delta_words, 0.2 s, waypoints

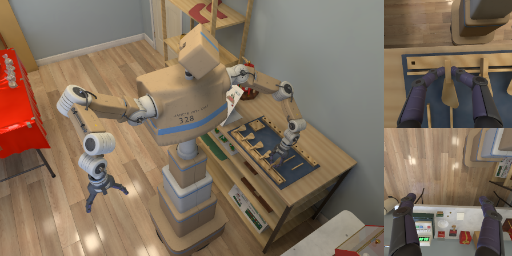R -304 951 532, 0 100 0, 86 0 52, 126, tips 0 -74 146, 0 74 147. L 516 1348 1007, -26 95 -15, -51 0 86, 5, tips 0 11 145, 0 -11 146. Base. Camera 1417, 1 72 70, 100 -2 0

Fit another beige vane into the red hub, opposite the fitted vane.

R right 0 tipaway 0i500500500 L up 22 near 1 tipaway 0 close 5t500478488i500535477 B500500500
